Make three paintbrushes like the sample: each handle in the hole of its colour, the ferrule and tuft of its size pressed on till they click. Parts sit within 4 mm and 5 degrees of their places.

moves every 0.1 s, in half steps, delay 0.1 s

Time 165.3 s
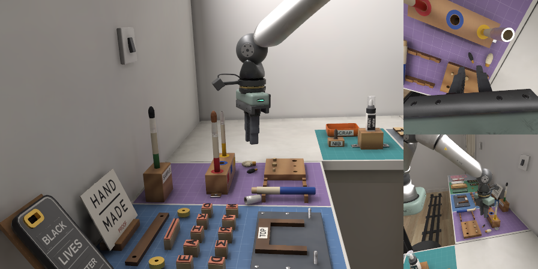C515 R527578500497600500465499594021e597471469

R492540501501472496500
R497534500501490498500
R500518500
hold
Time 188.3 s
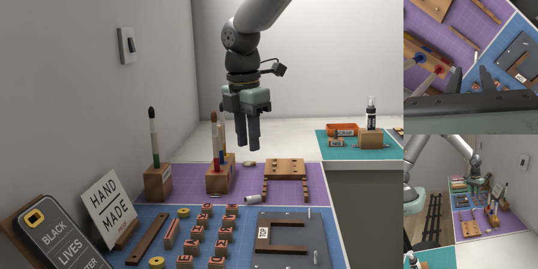C515 R521568456503600504538502407032e569458400

R499546486496560505500
R499558489498554506500
R501566490497544503500
R501558496499526502500
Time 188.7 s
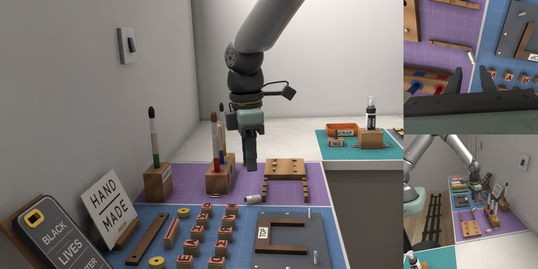C515 R521581453501600500498500400032e563464398

R498538499
R500518500
hold
R500500500
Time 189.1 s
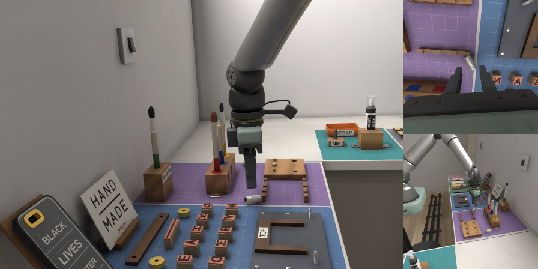C515 R520586453500600500494500400032e560467399

hold
R500502500
R502506501500488500500
R503512500500474500500
R503520500499468502500
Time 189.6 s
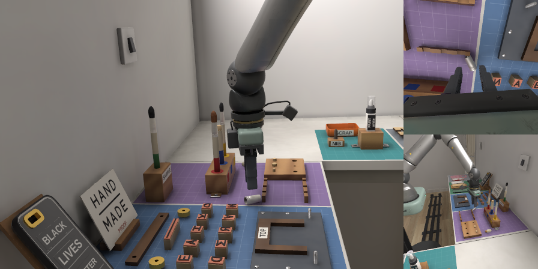C515 R521588453500600500504500400032e560467401

R502524501499470502500
R502532501500480500500
R501536498
R500530500
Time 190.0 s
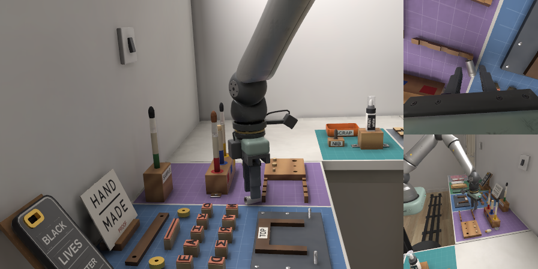C515 R521594453500600500519500402032e558469404

R500518500
R500510500
R500506500
hold
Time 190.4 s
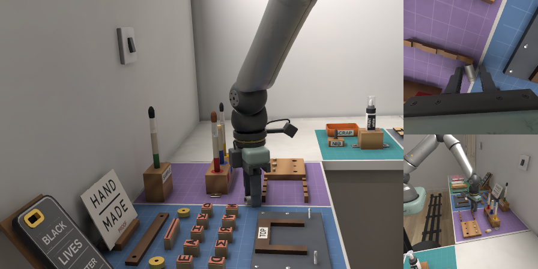C515 R521597453500600500519500402032e557471405

hold
R500500500500500500468
hold
hold
hold
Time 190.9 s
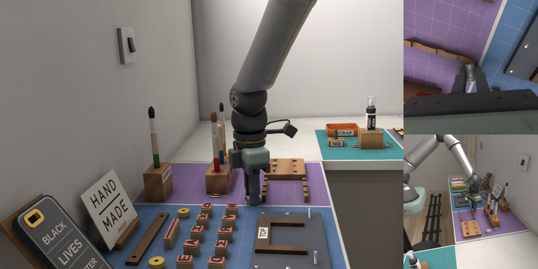C515 R521597453500600500519500402016e557471405

hold
hold
R502496501
R502492501
R500484500
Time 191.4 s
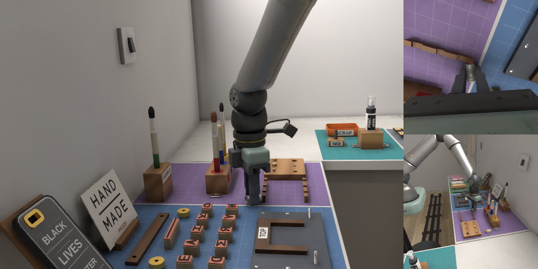C515 R521597453500600500519500402016e557470405

R500478500
R499466502500488497500
R496454505502474494500
R492448509505460491500
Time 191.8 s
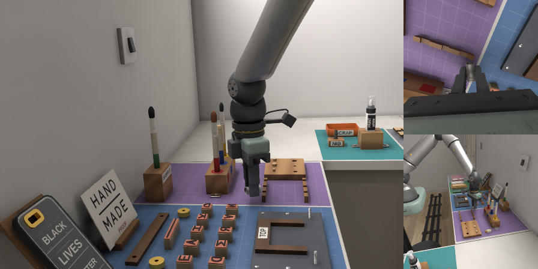C515 R521589454502600501528500404016e560467403

R490450512506448490500
R490452515507442488500
R490454515509442489500
R490456515511442491500
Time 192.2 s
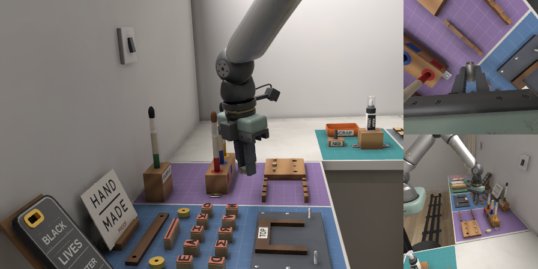C515 R518578457508599509565502424016e563463401

R491456516512442492500
R490456518512442492500
R490456518512442495500
R492458519514442496500
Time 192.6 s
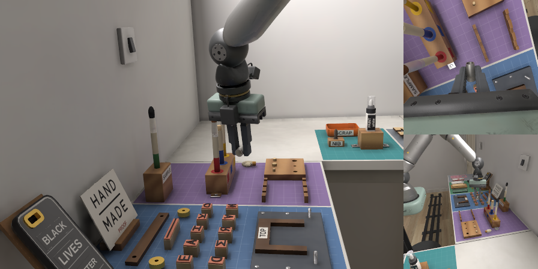C515 R516568460507597521592503461016e568459400

R490458521517442496500
R489458522520442498500
R490460521518444500500
R492458522519444503500
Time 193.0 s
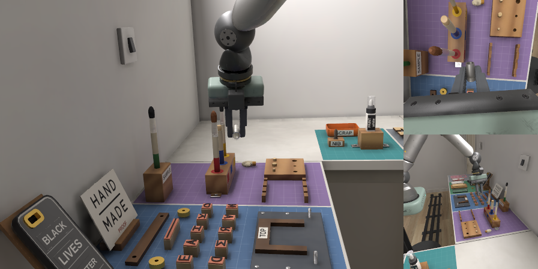C515 R514559465495593535600503505016e576453399

R489460525522444505500
R489462525522446508500
R489462525524448509500
R491464529525448513500
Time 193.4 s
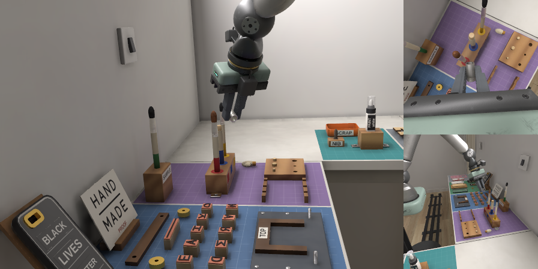C515 R512550471474586544589504546016e586447401

R490466531526450519500
R488472529528452523500
R487476531529456527500
R487480531528460532500
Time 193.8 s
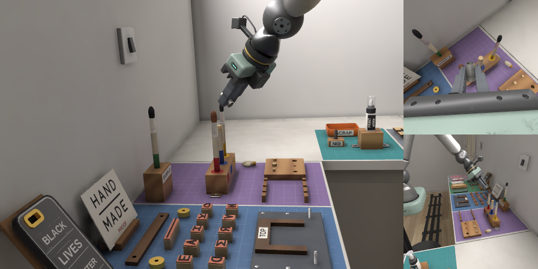C515 R509544477444569546565503576016e593443406

R487486531527464536500
R488492529525470539500
R487498528523474541500
R487506528524478543500
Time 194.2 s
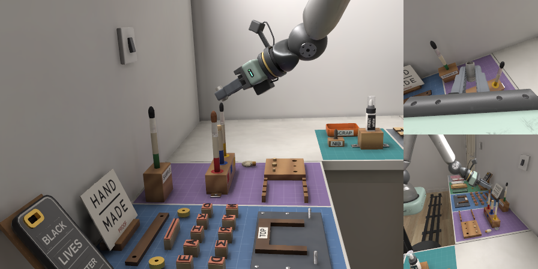C515 R507542484418540540545502589016e585447413

R487516525522482545500
R488528524521486546500
R489540522518488544500
R493552515513494532500
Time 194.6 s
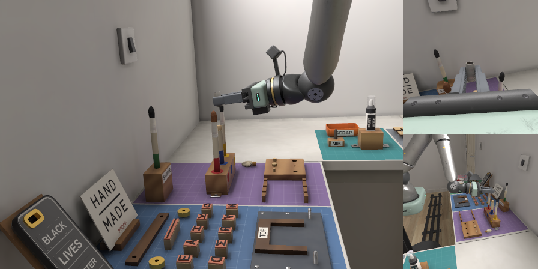C515 R505548489406505533533500594016e565466426

R496554507507498516500
R499538502504498508500e467550517
R499516502
R498504499500500500500
